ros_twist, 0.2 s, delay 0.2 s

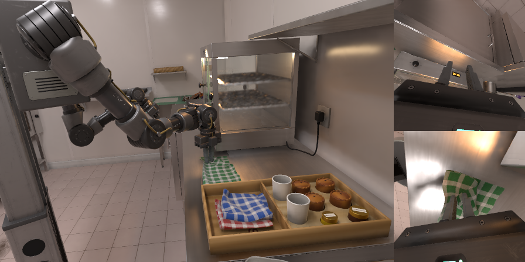R 566 -112 14, 0 0 -100, 100 6 0, 14. L 505 232 122, 59 -7 -81, 12 99 0, 33. Base. Camera 49 -933 456, 47 83 -30, 86 -51 -7

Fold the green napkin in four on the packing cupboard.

right_twist: {linear: {x: 0.006, y: 0.000, z: 0.001}, angular: {x: 0.00, y: 0.03, z: 0.00}}
right_gripper: {position: 0.008}
left_twist: {linear: {x: 0.000, y: 0.000, z: 0.000}, angular: {x: 0.00, y: 0.00, z: 0.00}}
left_gripper: {position: 0.033}
cmd_vel: {linear: {x: 0.000, y: 0.000}, angular: {z: 0.00}}
